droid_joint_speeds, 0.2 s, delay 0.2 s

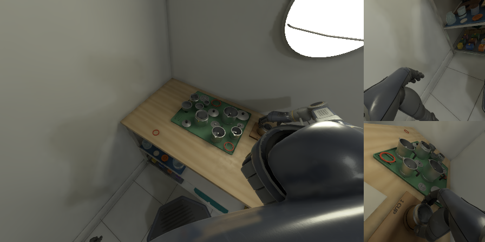R joints 92 74 -108 29 136 -75 -108, 283 -662 857, 0 1 -100, 85 53 0, 49, tips 16 15 124, 24 80 125, 6 79 125, -10 43 56, -22 42 51. L joints -35 -54 21 75 12 9 20, 140 363 634, 0 0 -100, -100 -10 0, 96, tips 15 12 123, 21 -106 124, 4 -106 125, -13 -107 122, -28 -104 102. Torso joints 639. Base. Camera 98 -32 1492, 55 -25 -80, -41 -91 0

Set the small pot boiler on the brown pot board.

[0.00, 0.00, 0.00, 0.00, 0.00, 0.00, 0.00, 0.65, 0.000, 0.000, 0.000, 0.000, 0.000, 0.000, 0.000, 0.000, 0.000, 0.000, 0.000, 0.000, 0.000, 0.000, 0.000, 0.00, 0.00, 0.00, 0.00, 0.00, -0.01, 0.00, 0.00, 0.000, 0.000, 0.000, 0.000, 0.000, 0.000, 0.000, 0.000, 0.000, 0.000, 0.000, 0.000, 0.000, 0.000, 0.000, 0.000, 0.000, 0.000, 0.00]
